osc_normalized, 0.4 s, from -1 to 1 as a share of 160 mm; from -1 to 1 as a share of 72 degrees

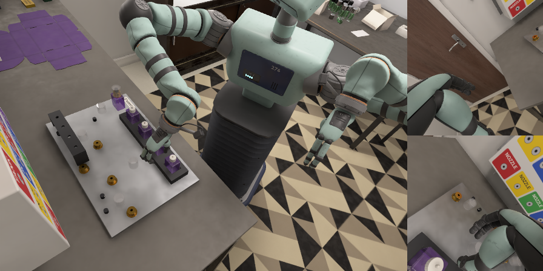R 540 -145 118, -14 -3 -99, 91 -39 -12, 40, tips 12 13 104, 20 65 105, 5 66 105. L 413 229 310, 0 0 -100, -100 0 0, 81, tips 13 10 103, 18 -89 104, 3 -90 105. Base. Camera 905 119 784, -60 -22 -77, -49 86 14

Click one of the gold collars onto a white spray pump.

[0.464, -0.445, -0.179, 0.034, -0.081, 0.247, -0.01, 0.000, 0.000, 0.000, 0.000, 0.000, 0.000, 0.000, 0.000, 0.000, 0.001, -0.008, 0.001, 0.000, 0.000, 0.000, -1.00, 0.000, 0.000, 0.000, 0.000, 0.000, 0.000, 0.000, 0.000, 0.000, 0.000, 0.000, 0.000]
